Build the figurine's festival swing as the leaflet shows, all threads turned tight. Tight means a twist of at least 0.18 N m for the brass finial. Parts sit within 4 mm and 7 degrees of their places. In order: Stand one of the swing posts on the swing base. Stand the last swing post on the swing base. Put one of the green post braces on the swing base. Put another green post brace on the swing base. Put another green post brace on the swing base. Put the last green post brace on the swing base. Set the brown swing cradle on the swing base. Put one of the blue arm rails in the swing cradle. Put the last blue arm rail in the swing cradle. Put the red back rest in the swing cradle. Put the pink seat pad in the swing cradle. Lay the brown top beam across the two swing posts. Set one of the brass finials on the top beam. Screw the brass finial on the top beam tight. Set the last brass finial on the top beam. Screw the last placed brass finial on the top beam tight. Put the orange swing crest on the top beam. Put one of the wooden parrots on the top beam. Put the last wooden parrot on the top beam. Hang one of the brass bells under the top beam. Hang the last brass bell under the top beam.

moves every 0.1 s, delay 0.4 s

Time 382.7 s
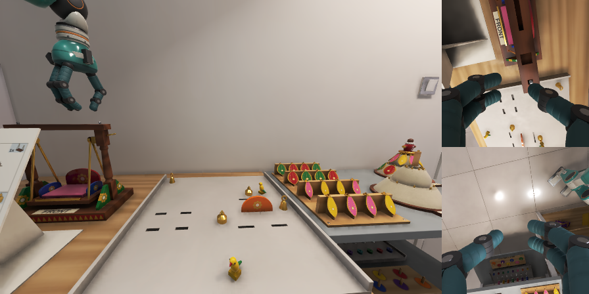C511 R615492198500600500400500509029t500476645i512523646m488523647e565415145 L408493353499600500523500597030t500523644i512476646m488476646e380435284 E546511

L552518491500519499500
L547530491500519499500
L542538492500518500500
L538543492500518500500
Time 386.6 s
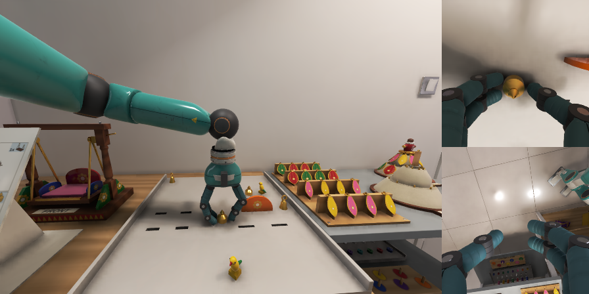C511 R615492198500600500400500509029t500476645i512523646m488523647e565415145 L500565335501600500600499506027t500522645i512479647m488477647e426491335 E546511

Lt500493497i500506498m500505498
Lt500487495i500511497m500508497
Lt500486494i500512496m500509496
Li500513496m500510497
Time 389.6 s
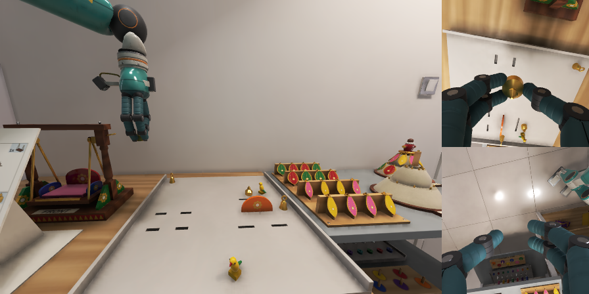C511 R615492198500600500400500509029t500476645i512523646m488523647e565415144 L446510343501600501475499597017t500516644i512482646m488483646e386438299 E546511

L449485507500460501500e489504482
L447492508500461500500e492501484
L445497508500462500500e497497486
L445500507499462501500e502494490
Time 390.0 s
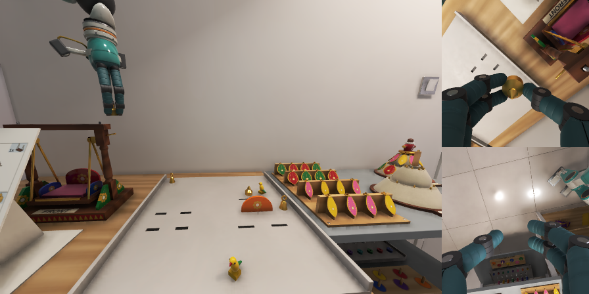C511 R615492198500600500400500509029t500476645i512523646m488523647e565415145 L428496345501600501426500567017t500516644i512482646m488483646e383430284 E546511

L446501507500462501500e503495495
L445499508500462501500
L445500508500462500500
L446500508500462500500
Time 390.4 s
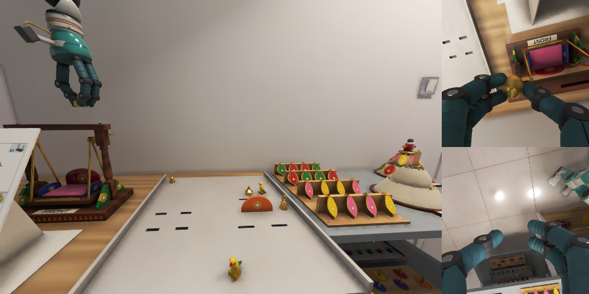C511 R615492198500600500400500508029t500476645i512523646m488523647e565415144 L405492349501600501401501515017t500516644i512482646m488483646e380431277 E546511

L446500508500463501500
L449500507500465501500e500507515
L454500507500468501500
L465499505500475501500t500488496i500514495
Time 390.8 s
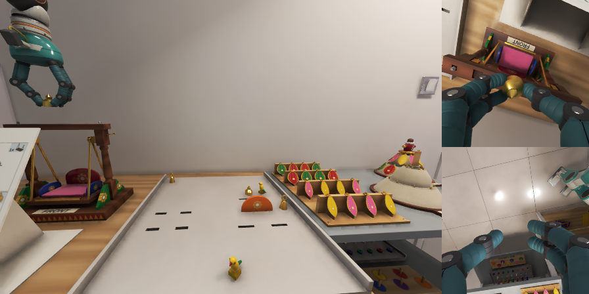C511 R615492198500600500400500509029t500476645i512523646m488523647e565415144 L382491352501600500409501459017t500516644i512482646m488483646e382429277 E546511

L477499503500484501500
L489499502501492501500
hold
L500500500
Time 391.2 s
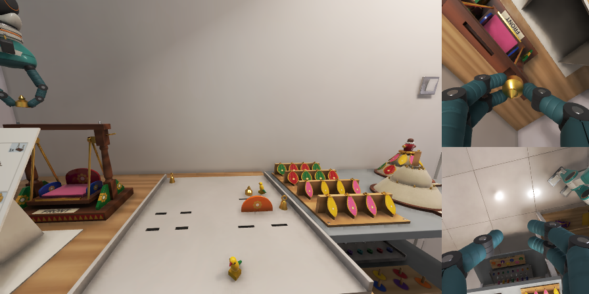C511 R615492198500600500400500509029t500476645i512523646m488523647e565415144 L360492355501600500442500419017t500516644i512482646m488483646e382431283 E546511

hold
L500501500
L500507500
L500513500
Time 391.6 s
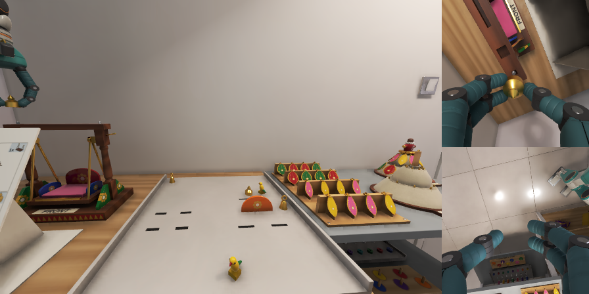C511 R615492198500600500400500509029t500476645i512523646m488523647e565415144 L353491356500600500455500411017t500517645i512483646m488484646e382433286 E546511

L499516500
L499516500
L500513500
L500510500
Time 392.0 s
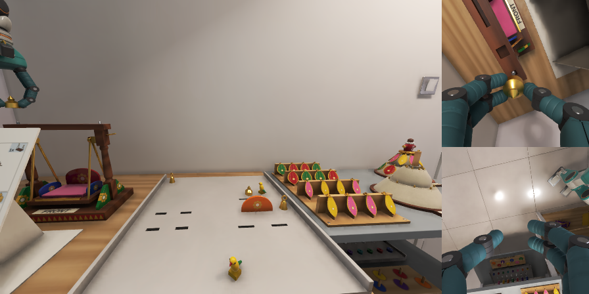C511 R615492198500600500400500509029t500476645i512523646m488523647e565415144 L353493356500600501455500411017t500517645i512483646m488484646e382433286 E546511

L500505499
hold
hold
L500500500499500500500
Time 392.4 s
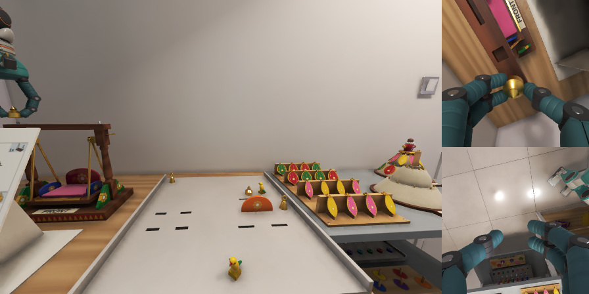C511 R615492198500600500400500509029t500476645i512523646m488523647e565415144 L353499356500600501455500411017t500517645i512483646m488484646e382434286 E546511

hold
hold
hold
L500501500
